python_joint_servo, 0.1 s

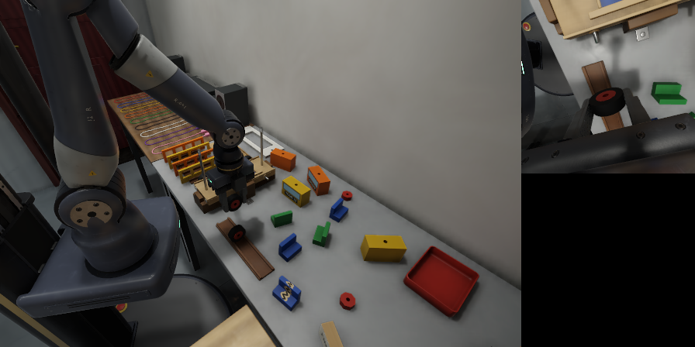R joints -15 19 120 0 40 -102, 337 77 107, 0 0 -100, 89 46 0, 46. Torso joints 457. Base. Camera 337 -426 594, 12 78 -62, 99 -16 -2
arm.servo_j([-0.269, 0.336, 2.099, -0.001, 0.704, -1.779])
arm.gripper.move(0.046)
torso.move(0.457)
base.move(0.000, 0.000, 0.000)

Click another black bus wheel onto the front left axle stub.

arm.servo_j([-0.400, 0.412, 2.117, 0.013, 0.609, -1.658])
arm.gripper.move(0.037)
base.move(0.000, 0.000, -0.001)
